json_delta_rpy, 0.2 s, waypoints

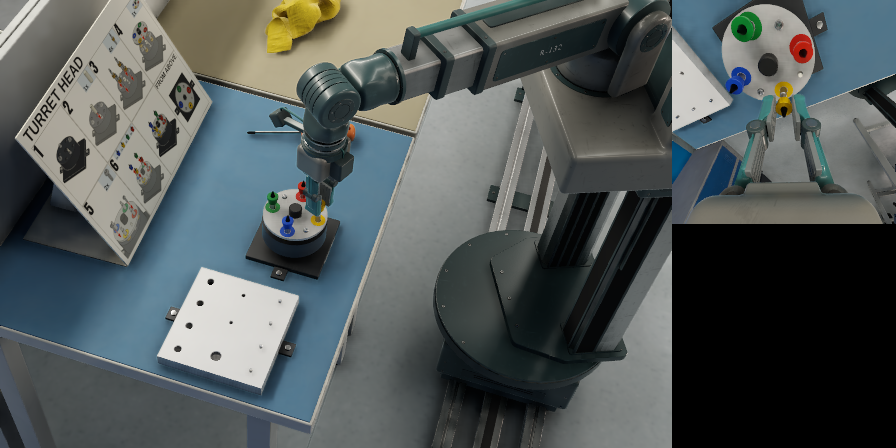R 558 230 922, 0 0 -100, -74 -68 0, 17. Camera 724 1187 2065, -13 -62 -78, -99 12 7

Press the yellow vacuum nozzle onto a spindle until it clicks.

{"arm": {"position": {"x": 1.0, "y": 0.4, "z": -2.6}, "rotation": {"roll": 0.1, "pitch": -0.1, "yaw": 0.0}, "grip": 0.00}}
